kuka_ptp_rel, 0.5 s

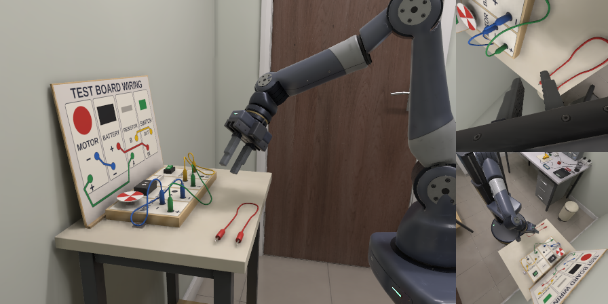R joints 27 21 94 46 59 11, 521 -78 113, 48 45 -75, -69 -33 -64, 26. Torso joints 361. Base. Camera 552 686 349, -3 -97 -26, -100 3 1

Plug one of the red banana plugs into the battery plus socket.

PTP_REL {A1 -3.61, A2 0.79, A3 -0.20, A4 0.68, A5 9.46, A6 29.30}
